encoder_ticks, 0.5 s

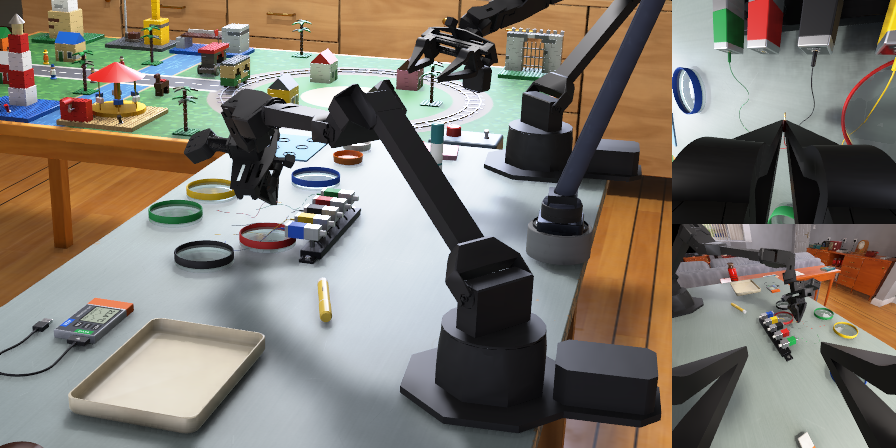R joints 40 -45 149 55 19 116, 253 -237 222, 49 76 -42, 85 -52 6, 66. L joints 41 54 43 -154 -70 -147, 472 -7 46, -9 -48 -87, 1 88 -48, 2. Camera -23 1682 640, 21 -92 -34, -97 -23 1
2504,1537,3748,2673,2263,3363,66,2519,2657,2538,301,1253,380,2

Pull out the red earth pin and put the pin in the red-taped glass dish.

2504,1537,3748,2673,2263,3363,66,2517,2665,2515,296,1230,383,0
